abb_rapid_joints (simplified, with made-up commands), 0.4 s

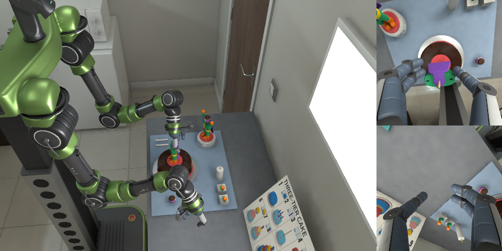R joints 10 3 115 -21 -84 -150, 506 -331 173, 0 1 -100, -72 69 0, 45, tips 0 -32 146, 12 31 146, -12 31 146. L joints -18 8 116 38 -108 109, 480 35 211, 16 2 -99, -23 -97 -5, 55, tips 0 36 146, 12 -39 146, -12 -34 147. Torso joints 779. Base. Camera 435 -959 1370, 6 69 -72, 100 -9 0
T_ROB_R: MoveAbsJ [9.6,3.1,115.4,-20.8,-83.9,-149.9], v10, fine, tool0;
T_ROB_R: g_MoveTo 45.5;
T_ROB_R: Set_thumb [0.0,-32.0,145.6];
T_ROB_R: Set_index [11.5,30.6,146.5];
T_ROB_R: Set_middle [-11.5,30.6,146.5];
T_ROB_L: MoveAbsJ [-17.6,8.4,115.8,38.4,-108.0,108.8], v10, fine, tool0;
T_ROB_L: g_MoveTo 54.9;
T_ROB_L: Set_thumb [0.0,35.7,145.9];
T_ROB_L: Set_index [11.5,-38.5,146.5];
T_ROB_L: Set_middle [-11.5,-34.2,147.1];
Set_torso [778.6];
Set_base [0.0,0.0,0.0];

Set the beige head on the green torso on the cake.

T_ROB_R: g_MoveTo 45.4;
T_ROB_R: Set_thumb [0.0,-32.4,145.5];
T_ROB_R: Set_index [11.5,30.6,146.4];
T_ROB_R: Set_middle [-11.5,30.7,146.4];
T_ROB_L: g_MoveTo 50.5;
T_ROB_L: Set_thumb [0.0,34.4,146.0];
T_ROB_L: Set_index [11.5,-32.8,146.7];
T_ROB_L: Set_middle [-11.5,-33.7,147.3];
Set_base [0.2,0.1,0.0];
